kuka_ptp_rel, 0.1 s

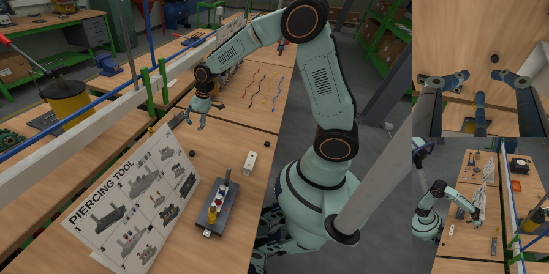R joints 8 22 105 5 39 -86, 500 -60 157, 14 2 -99, 26 96 6, 46, tips 0 -31 147, 27 15 147, -27 16 147. Torso joints 302. Base. Camera 219 599 704, 25 -71 -66, -93 -37 4

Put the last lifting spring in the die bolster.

PTP_REL {A1 -0.87, A2 2.95, A3 -4.59, A4 -0.82, A5 1.33, A6 -0.27}
GRIP(48.1)
SET_index({index_x 0.7, index_y 1.0, index_z 0.0})
SET_middle({middle_x -1.1, middle_y 0.3, middle_z 0.1})
